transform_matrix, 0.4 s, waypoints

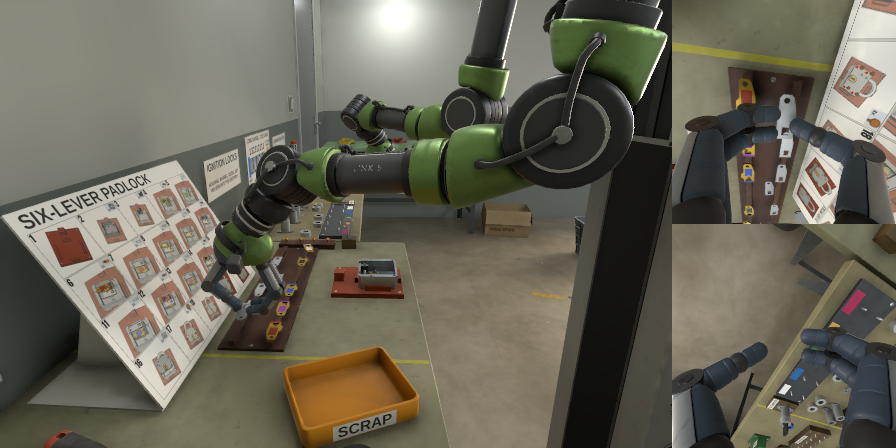R 296 -542 108, 0 0 -100, 85 53 0, 32, tips 0 -25 130, 12 24 131, -12 24 131. L 527 44 47, 7 1 -100, 100 3 7, 9, tips 0 14 129, 12 -12 130, -12 -13 130. Base. Camera 330 602 372, 8 -95 -30, -100 -8 -2
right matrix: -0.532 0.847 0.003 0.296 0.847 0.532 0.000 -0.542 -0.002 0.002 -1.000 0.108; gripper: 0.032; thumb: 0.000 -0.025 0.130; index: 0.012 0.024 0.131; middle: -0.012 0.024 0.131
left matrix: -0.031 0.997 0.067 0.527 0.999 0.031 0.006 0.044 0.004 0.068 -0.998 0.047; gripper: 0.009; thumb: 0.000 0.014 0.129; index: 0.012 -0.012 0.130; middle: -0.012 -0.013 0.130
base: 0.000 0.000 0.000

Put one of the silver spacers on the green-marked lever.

right matrix: -0.532 0.847 0.003 0.296 0.847 0.532 0.000 -0.542 -0.001 0.002 -1.000 0.108; gripper: 0.033; thumb: 0.000 -0.025 0.129; index: 0.012 0.025 0.131; middle: -0.012 0.025 0.131
left matrix: -0.027 0.999 0.030 0.408 1.000 0.027 0.003 -0.066 0.002 0.030 -1.000 0.054; gripper: 0.000; thumb: 0.000 0.010 0.127; index: 0.012 -0.008 0.128; middle: -0.012 -0.011 0.129
